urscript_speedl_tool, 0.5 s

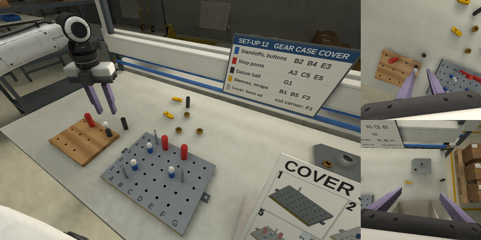R 445 188 136, 19 95 23, 77 0 -64, 128. L -264 351 442, 1 100 -1, 100 -1 -1, 40. Base. Camera 497, 0 67 74, 100 0 0

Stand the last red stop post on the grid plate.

speedl(in_tool([0.000, 0.000, 0.000, 0.00, 0.00, 0.00]), a=5) # right
rq_move(0) # right
speedl(in_tool([0.088, -0.217, 0.042, 0.00, 0.00, 0.00]), a=5) # left
rq_move(176) # left
set_base([0.000, 0.000, 0.000])
